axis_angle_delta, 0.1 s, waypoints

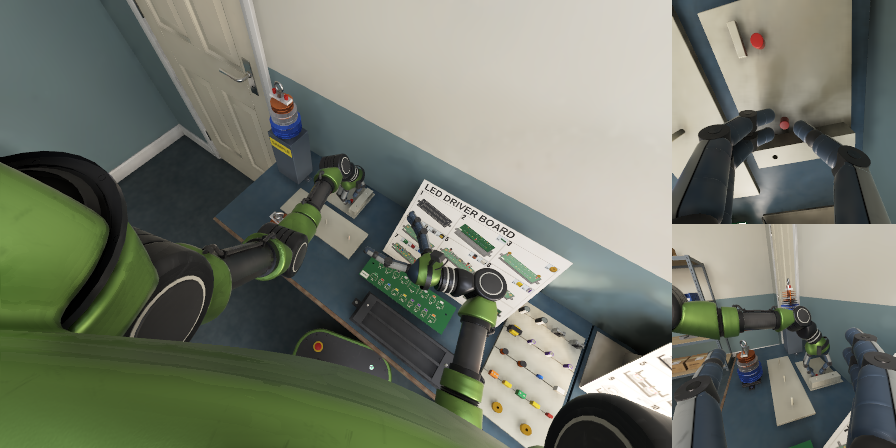R 418 -12 298, 53 85 0, 85 -53 0, 126, tips 0 -75 146, 12 74 147, -12 74 147. L 657 160 34, 0 0 -100, 80 -60 0, 20, tips 0 19 146, 12 -18 147, -12 -17 146. Camera 94 21 925, 43 15 -89, 33 -94 0

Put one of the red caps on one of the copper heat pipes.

right position: 0.0 0.0 0.0; rotation: 0.72 -0.57 -0.39 0.3; thumb: 0.0 0.0 0.0; index: 0.0 0.0 0.0; middle: 0.0 0.0 0.0
left position: 0.1 0.1 -1.5; rotation: 0.62 -0.67 -0.42 0.4; thumb: 0.0 0.0 0.0; index: 0.0 0.0 0.0; middle: 0.0 0.0 0.0
